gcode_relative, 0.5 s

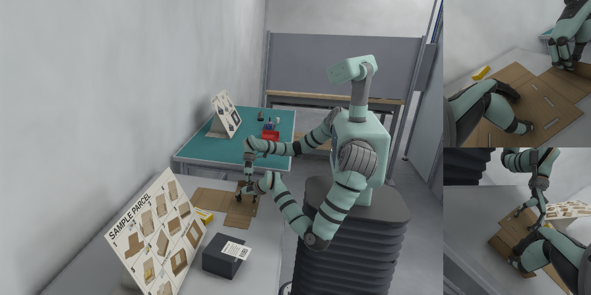R 437 -117 25, 0 2 -100, 0 100 2, 0, tips 13 31 103, 17 40 104, 6 41 102. L 421 20 17, 5 -35 -94, -100 0 -5, 49, tips 12 -9 105, 17 -71 105, 3 -71 105. Base. Camera 263 1248 787, 21 -90 -38, -97 -23 2

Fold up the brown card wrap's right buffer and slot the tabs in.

T1 G91 G1 X0.0 Y7.3 Z-3.4 A-20.1 B0.1 C-0.1 S0.0
T2 G91 G1 X0.0 Y0.0 Z0.0 A0.0 B0.0 C0.0 S56.2
T2 M100 (middle) 1.2 0.6 1.0
